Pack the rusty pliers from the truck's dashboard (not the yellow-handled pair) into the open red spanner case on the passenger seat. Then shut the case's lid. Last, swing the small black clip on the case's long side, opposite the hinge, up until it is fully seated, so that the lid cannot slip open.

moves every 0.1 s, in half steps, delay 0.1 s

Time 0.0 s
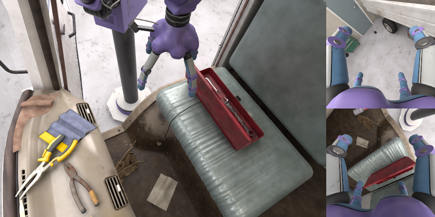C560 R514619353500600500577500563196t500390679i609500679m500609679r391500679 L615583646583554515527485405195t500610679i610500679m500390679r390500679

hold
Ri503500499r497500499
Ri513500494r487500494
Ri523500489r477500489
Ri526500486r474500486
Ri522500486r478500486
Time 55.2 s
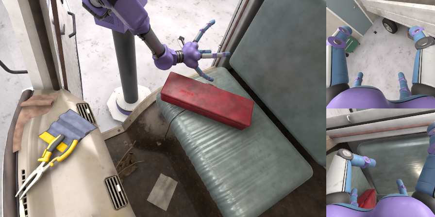C560 R577668430595506532529439426109t500469663i640500661m500597679r361500661 L615583646583554515527485405195t500610679i610500679m500390679r390500679

R499512498
R499524496
R500530494500502500500
R500528492
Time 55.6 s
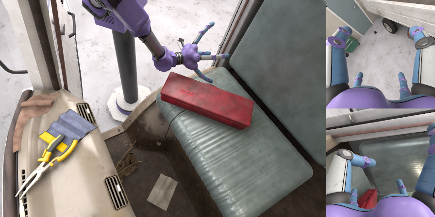C560 R577671430595506532529439426109t500469663i640500661m500597679r361500661 L615583646583554515527485405195t500610679i610500679m500390679r390500679

R498520493498502501500
R498514493496504501500
R499508496496504501500
R499506498496502501500r498500499
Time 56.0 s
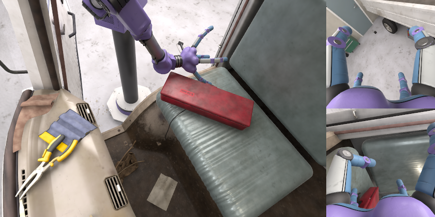C560 R576676428595507529527438427109t500469663i640500661m500597679r362500661 L615583646583554515527485405195t500610679i610500679m500390679r390500679

R499502498494502500500r496500498
R499502498494502500500r495500497
R499500498494502500500r494502496
R499500498494502498500r496504497
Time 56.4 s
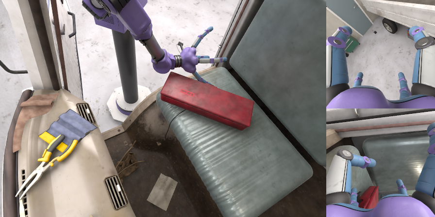C560 R576676428596508528527435428109t500469663i640500661m500597679r361498662 L615583646583554515527485405195t500610679i610500679m500390679r390500679

R498498499492502498500r498506498
R498498501490502497500r501508500
R497498503492500498500r503506501
R498498501494500498500r504502502
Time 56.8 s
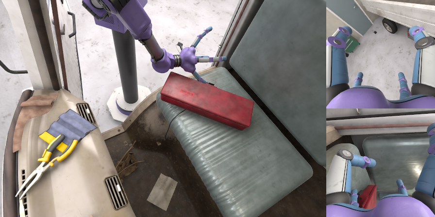C560 R576676428596508527525432431109t500469663i640500661m500597679r359503660 L615583646583554515527485405195t500610679i610500679m500390679r390500679

R498496501492500498500r504496502
R498494501492500498500r502491501
R498494501492502498500r499490499
R498494501492502498500r496493497
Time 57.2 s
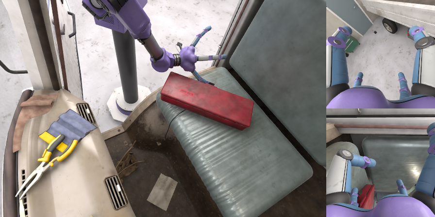C560 R575675428596508526523428434109t500469663i640500661m500597679r364499663 L615583646583554515527485405195t500610679i610500679m500390679r390500679

R498494501492502498500r496501498
R498494499494502498500r497504498
R499494498494504498500r497509498
R499496496494504498500r497510498
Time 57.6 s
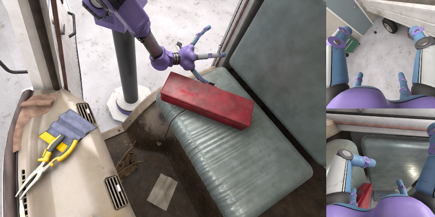C560 R575674428597507524521425437109t500469663i640500661m500597679r361497661 L615583646583554515527485405195t500610679i610500679m500390679r390500679

R500498494494504500500r496510497
R502498494r495506497
R502500494496502501500r497500498
R500500492496504501500r498495498
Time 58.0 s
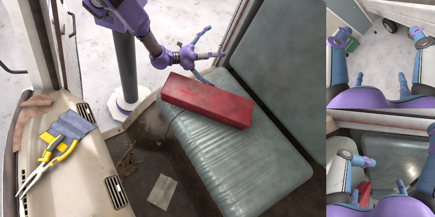C560 R575673428597508522520423439109t500469663i640500661m500597679r360505661 L615583646583554515527485405195t500610679i610500679m500390679r390500679

Rr500491499
Rr501490499
Rr501492500
R500502500498500499500r501498500
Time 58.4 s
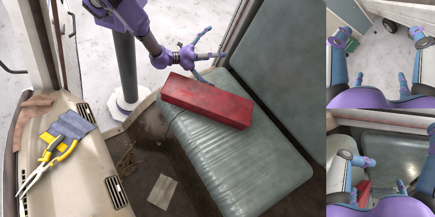C560 R575673427598508520519422440109t500469663i640500661m500597679r363494662 L615583646583554515527485405195t500610679i610500679m500390679r390500679

Rr498505499
Rr497507498
R499494504504500501500
R500486508511498499500r496506497
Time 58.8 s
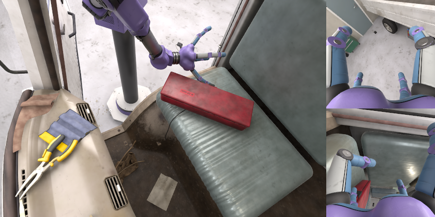C560 R575673427598508520519422440109t500469663i640500661m500597679r363497662 L615583646583554515527485405195t500610679i610500679m500390679r390500679

R499476510516498501500r495506497
R502468509520500502500r497502498
R501458502522504504500r499499500
R502454494523510507500r501497501
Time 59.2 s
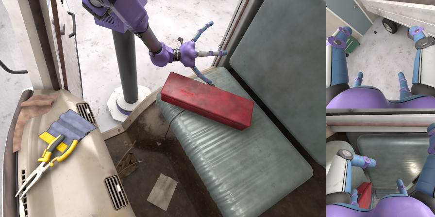C560 R575668429598507521520431430109t500469663i640500661m500597679r358503660 L615583646583554515527485405195t500610679i610500679m500390679r390500679

R500448485524514509500r501498501
R500446479526518512500
R498448472526522512500
R494458471523524513500
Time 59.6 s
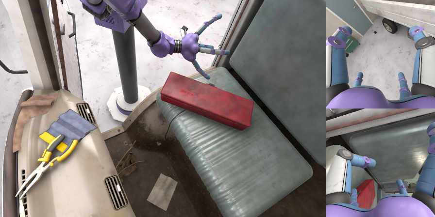C560 R575657425599511512516446417109t500469663i640500661m500597679r359500660 L615583646583554515527485405195t500610679i610500679m500390679r390500679

R491468468523524513500
R486478464521526515500
R482486461519526514500
R480492461519528514500
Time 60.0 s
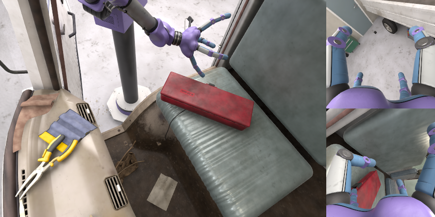C560 R573651417598521496504462408109t500469663i640500661m500597679r359500660 L615583646583554515527485405195t500610679i610500679m500390679r390500679

R477498460518528516500
R475500459518530516500
R471500456516530515500
R469500455516530517500
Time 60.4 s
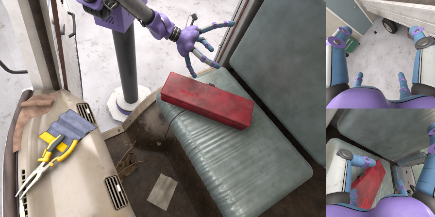C560 R567651408593532481488475404109t500469663i640500661m500597679r359500660 L615583646583554515527485405195t500610679i610500679m500390679r390500679

R467504455516530517500
R465506456514532517500
R459508456512532516500
R452508459511532518500
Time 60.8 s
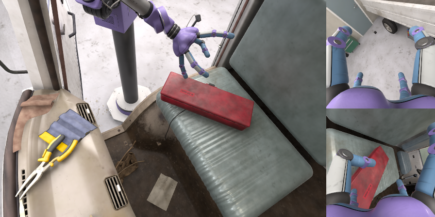C560 R560653399582546466470484406109t500469663i640500661m500597679r359500660 L615583646583554515527485405195t500610679i610500679m500390679r390500679

R444512463511532520500
R436514469506532521500
R428518475504532522500
R424522475503532524500
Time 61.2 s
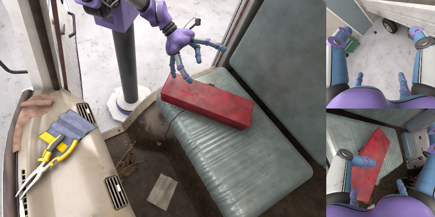C560 R547656391567558454453486413109t500469663i640500661m500597679r359500660 L615583646583554515527485405195t500610679i610500679m500390679r390500679

R435536481501526523500
R453558488499514523500
R476572495498502520500
R497572503497492516500
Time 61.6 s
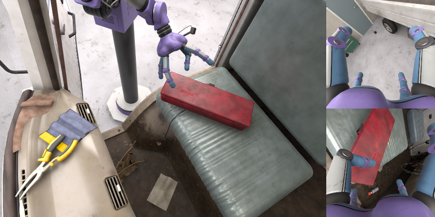C560 R535665388550568447444479420109t500469663i640500661m500597679r359500660 L615583646583554515527485405195t500610679i610500679m500390679r390500679

R512558508497488510500
R517540505498486506500
R516522501501490502500
R508508500
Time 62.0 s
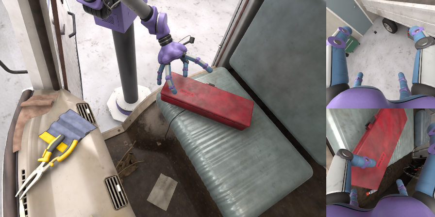C560 R537676389550571450452474416109t500469663i640500661m500597679r359500660 L615583646583554515527485405195t500610679i610500679m500390679r390500679

R504502501500498500500
hold
hold
R512498495502498499500
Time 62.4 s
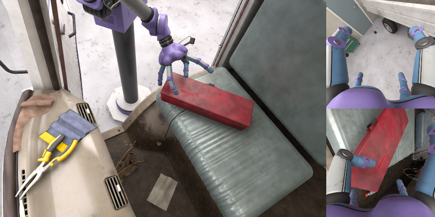C560 R538677390551571451454474415109t500469663i640500661m500597679r359500660 L615583646583554515527485405195t500610679i610500679m500390679r390500679

R523498492503496497500
R526498495503496497500
R527498502502494494500
R522496511502492492500
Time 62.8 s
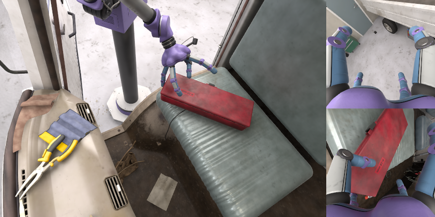C560 R543677389553571454455477414109t500469663i640500661m500597679r358500659 L615583646583554515527485405195t500610679i610500679m500390679r390500679

R516494515504492493500r505499503
R515494519504492493500r505497503
R517494522503490490500r505496503
R517494522503490490500r505496503
